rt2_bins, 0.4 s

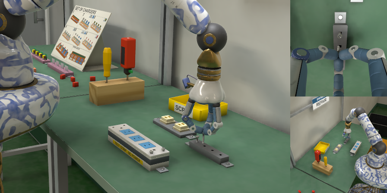R 301 -476 55, 0 1 -100, 58 -81 -1, 3, tips 0 -10 133, 8 5 133, -8 4 133. Base. Camera -674 -937 467, 80 53 -28, 56 -83 3

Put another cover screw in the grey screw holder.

0 129 126 126 128 128 128 255 128 128 128 128 128 128 128 128 128 128 128 128
